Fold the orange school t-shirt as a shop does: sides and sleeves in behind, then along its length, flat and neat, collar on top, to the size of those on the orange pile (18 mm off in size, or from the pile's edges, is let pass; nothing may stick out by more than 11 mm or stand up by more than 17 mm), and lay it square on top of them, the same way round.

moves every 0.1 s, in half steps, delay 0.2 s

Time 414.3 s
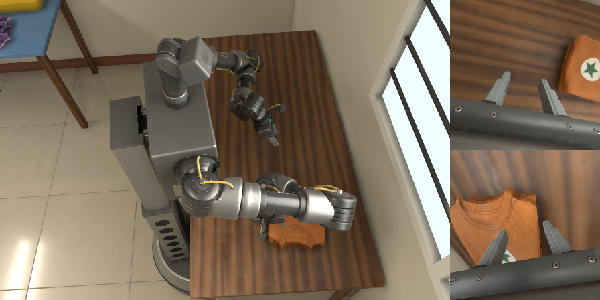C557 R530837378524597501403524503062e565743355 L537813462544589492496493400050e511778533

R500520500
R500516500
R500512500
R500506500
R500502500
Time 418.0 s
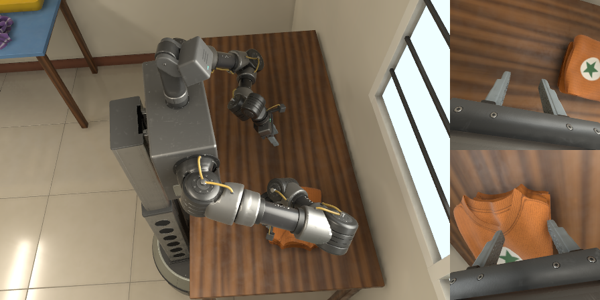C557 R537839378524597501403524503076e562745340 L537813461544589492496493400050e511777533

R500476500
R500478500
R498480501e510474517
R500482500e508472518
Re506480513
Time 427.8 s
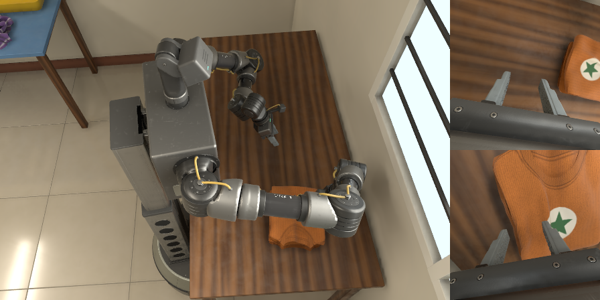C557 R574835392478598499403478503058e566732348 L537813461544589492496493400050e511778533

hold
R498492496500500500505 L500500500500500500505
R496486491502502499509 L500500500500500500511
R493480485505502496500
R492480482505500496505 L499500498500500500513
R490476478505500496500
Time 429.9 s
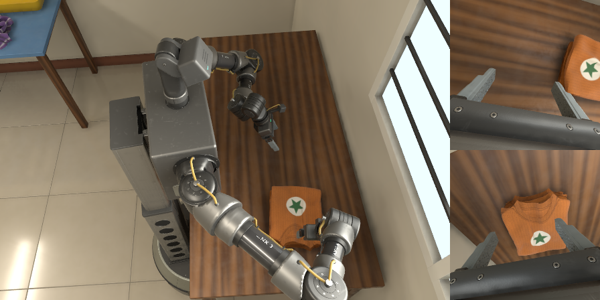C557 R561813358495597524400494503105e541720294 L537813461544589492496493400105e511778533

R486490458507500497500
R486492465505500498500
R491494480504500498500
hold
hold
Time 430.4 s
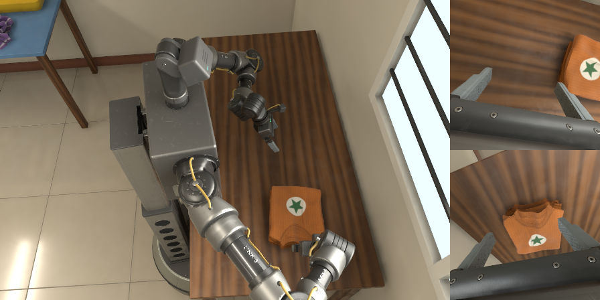C557 R557811347498595531400497503110e526720281 L537813461544589492496493400110e511778533

hold
R507506516500500500473
R512512532500500500460
R517514543498500501460
R518516549497500499460 L501502502
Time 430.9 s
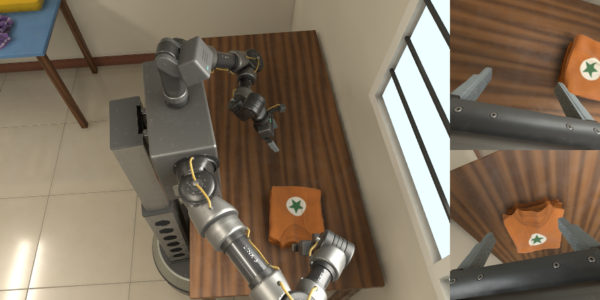C557 R558811349498595531400497503109e526721281 L537813461544589492496493400110e511778533

R518520551497500499460
R518524549500500500460e549506541
R518526549500500500460
R518528545499500498460
R515532544499500498470
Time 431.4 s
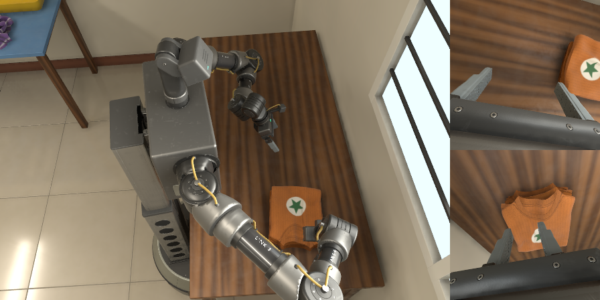C557 R563817362498596530400497503037e538722291 L537813462544589492496493400110e511778533

R514534540
R514534535498500501500
R511536530
R507538525
R506536519
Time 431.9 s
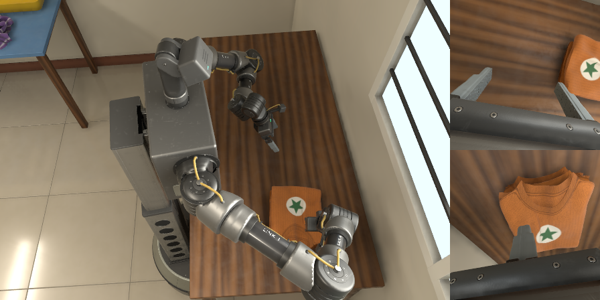C557 R567826373498596528400497502000e548728302 L537813462544589492496493400110e511778533

R505534515499502498500
R503534512
R502532510
R502528505e507514515
R501526502
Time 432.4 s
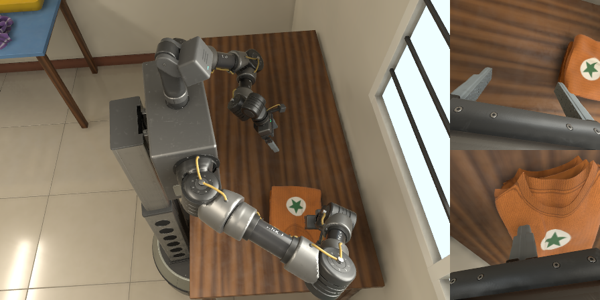C557 R569836378498596528400497503000e552734309 L537813461544589492496493400110e511778533

R501522502
R498520501
R500514500
R500508500
hold
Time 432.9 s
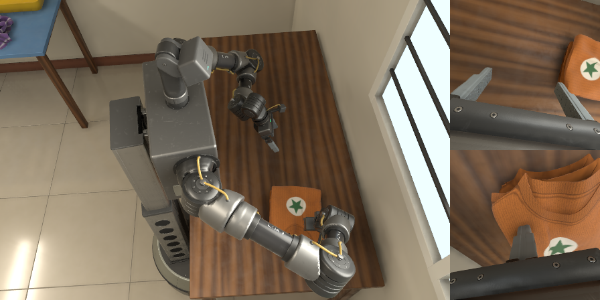C557 R569842378499596528400498503000e553738312 L537813461544589492496493400110e511778533

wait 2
R499500498
R501500497
R500500496
R500500496
R501500493
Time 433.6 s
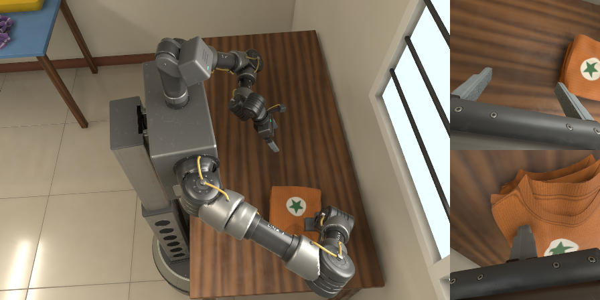C557 R569843378499596528400498503000e553739312 L537813462544589492496493400110e511778533

hold
R500500496
R501500497
R501500497
hold
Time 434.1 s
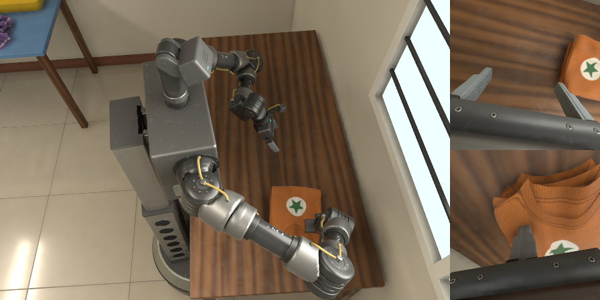C557 R569843377499596528400498503000e552739311 L537813461544589492496493400110e511778533

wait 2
R500502500
hold
R499502498
R499502498
R501502497
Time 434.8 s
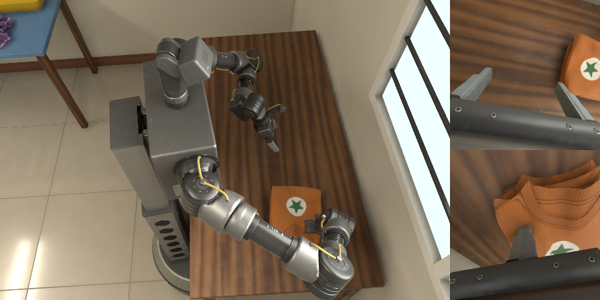C557 R569843376499596528400498503000e552739311 L537813462544589492496493400110e511778533

R501502497
R500500496
R500500496
R500500496
R501500493
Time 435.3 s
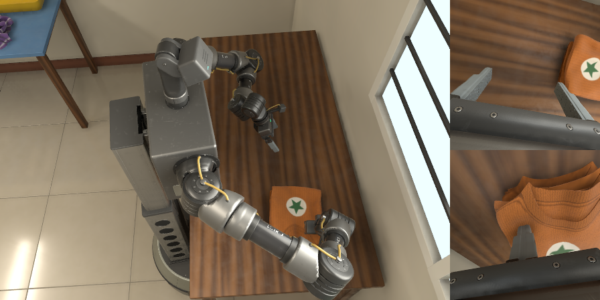C557 R569843376499596528400498503000e552739310 L537813462544589492496493400110e511778533

hold
R500500496
hold
hold
hold
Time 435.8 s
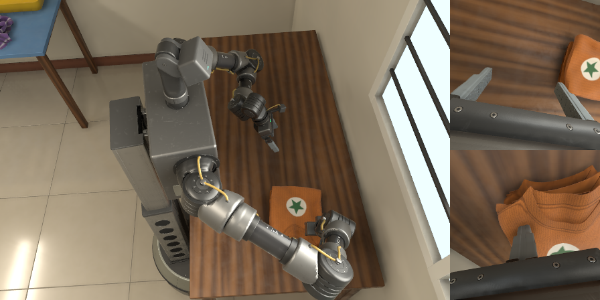C557 R570843374499596528400498503000e551739309 L537813462544589492496493400110e511778533

hold
R501502497
R499502494
R499502494
R499500494
R500500496
hold
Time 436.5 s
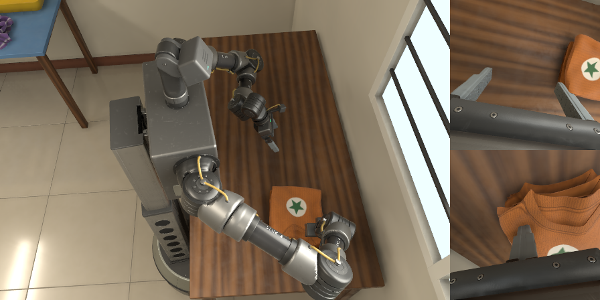C557 R570844373499596528400498503000e551739309 L537813462544589492496493400110e511778533

hold
R500494500
R500486500
R499482498
R499478498
R498474496
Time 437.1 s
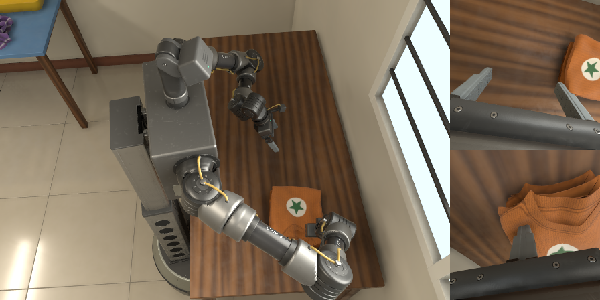C557 R570842373499596528400498503000e550738308 L537813462544589492496493400110e511778533

R498472496500498500520
R497470493e499474492
R496466491500500500540
R494462487
R493460485501500502540
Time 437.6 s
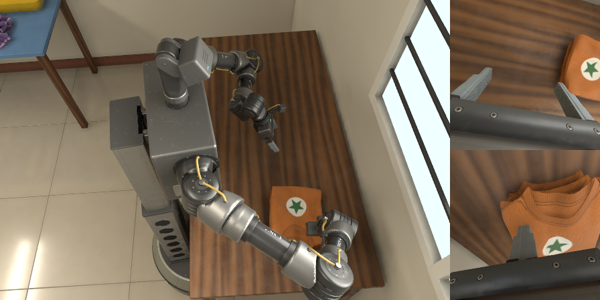C557 R569835372498596528400498502003e549733305 L537813461544589492496493400110e511778533

R491462480501500502528
R489462476502500499534
R486462473
R484462470503500501526
R484466465
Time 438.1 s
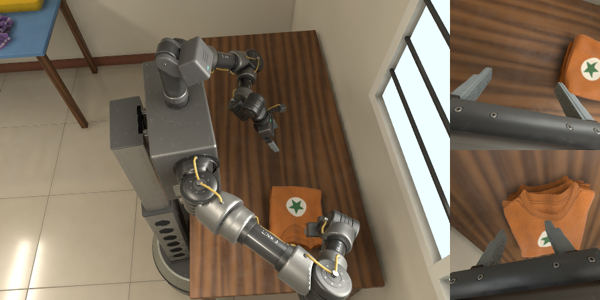C557 R567825367499596529400498503074e545727299 L537813462544589492496493400110e511778533

R481468462500500500515
R480470461500500500500
R480474461
R480478461
R482482464503500501500
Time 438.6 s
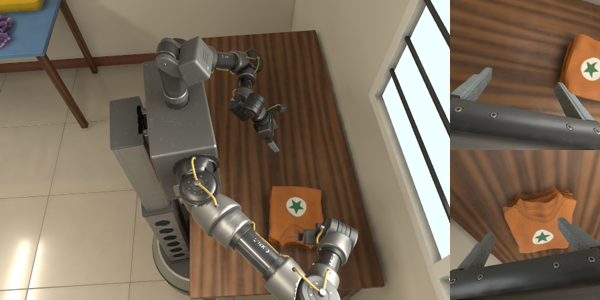C557 R562816357499595530400498503110e536722289 L537813461544589492496493400110e511778533

R483484466
R484488470
R490494483
hold
hold
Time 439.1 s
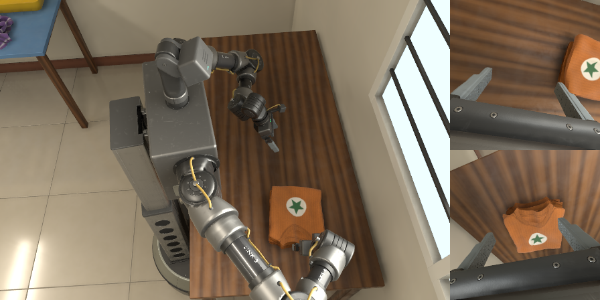C557 R558811348498595531400497503110e525721281 L537813461544589492496493400110e511778533

hold
hold
L498502470503500501479
L496508438503500503460e538502437
L497512420503500503461
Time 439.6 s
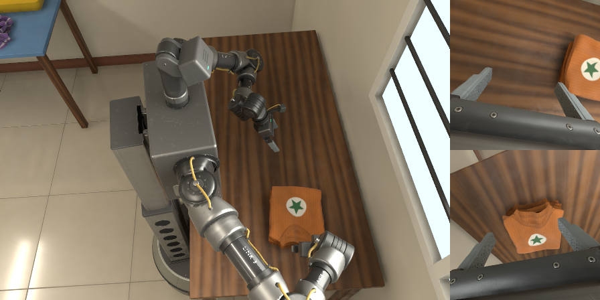C557 R557811347498595531400497503110e525721280 L537813462544589492496493400110e511778533

R501500497 L496512418504500505460
L494510428504500505469e475564430
L495508445e407614443
L496510458501500502500e382622441
L497512460503500501479e402588432
